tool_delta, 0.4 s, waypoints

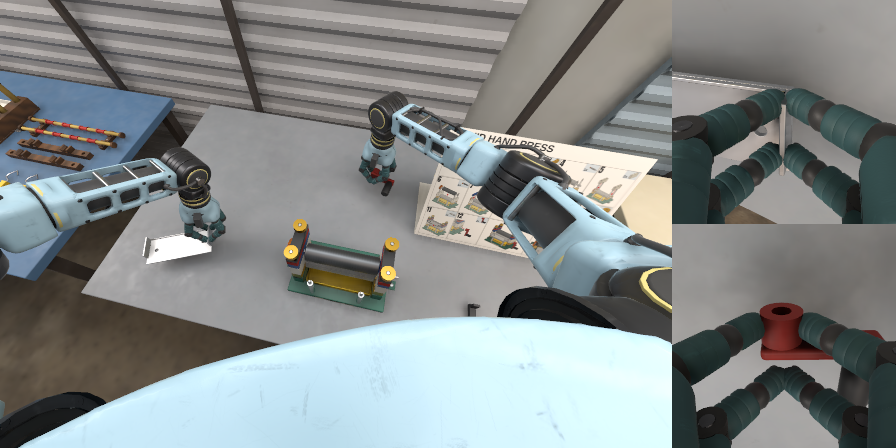R 115 602 484, 0 100 0, 91 0 -42, 15, tips 19 -17 129, 19 14 129, -19 5 130, -19 -5 130. L -336 607 297, -19 97 -14, 95 22 21, 0, tips 19 7 129, 19 -6 129, -19 -7 130, -19 6 129. Base. Camera 672, 0 88 47, 100 0 0

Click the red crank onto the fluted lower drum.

R501500500500500500485t500522490i500466479m500466474r500535474 L500500499500500500500t500474484i499541461m499543454r499460462 B454402593
